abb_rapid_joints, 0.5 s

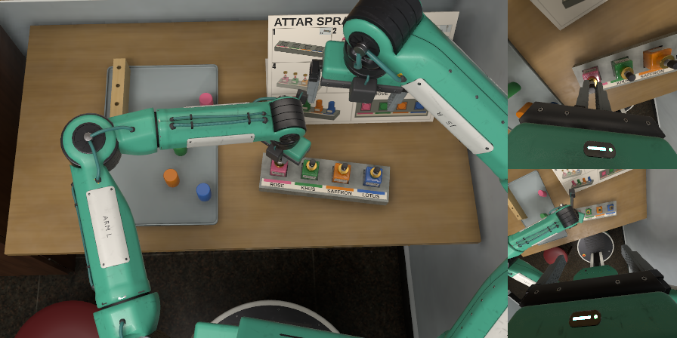R joints 143 15 -98 69 -42 112 -120, 490 -46 562, 0 1 -100, 0 -100 -1, 110. L joints 100 24 -100 101 97 -82 47, 552 46 107, 0 0 -100, -48 -88 0, 13. Torso joints 523. Base. Camera 101 60 1344, 32 3 -95, 11 -99 0
T_ROB_R: MoveAbsJ [143.5,14.9,-98.5,69.4,-42.3,112.0,-119.5], vmax, fine, tool0;
T_ROB_R: g_MoveTo 110.0;
T_ROB_L: MoveAbsJ [99.8,24.3,-100.0,101.4,97.4,-82.4,47.0], vmax, fine, tool0;
T_ROB_L: g_MoveTo 12.8;
Set_torso [523.5];
Set_base [0.0,0.0,0.0];

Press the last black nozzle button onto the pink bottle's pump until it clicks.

T_ROB_R: MoveAbsJ [143.4,14.9,-98.5,69.3,-42.3,112.0,-119.6], vmax, fine, tool0;
T_ROB_L: MoveAbsJ [99.5,24.2,-100.6,101.3,97.0,-81.8,47.1], vmax, fine, tool0;
T_ROB_L: g_MoveTo 0.0;
